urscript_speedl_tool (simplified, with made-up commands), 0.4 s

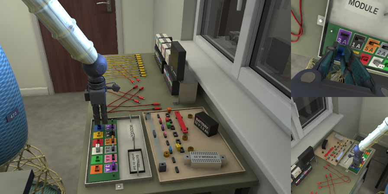R -178 560 765, 0 100 0, 14 0 -99, 17. Base. Camera 620, 0 51 86, 100 0 0

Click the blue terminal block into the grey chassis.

speedl(in_tool([0.002, 0.004, 0.013, 0.00, 0.00, 0.00]), a=5)
rq_move(255)
set_base([0.000, 0.000, 0.000])
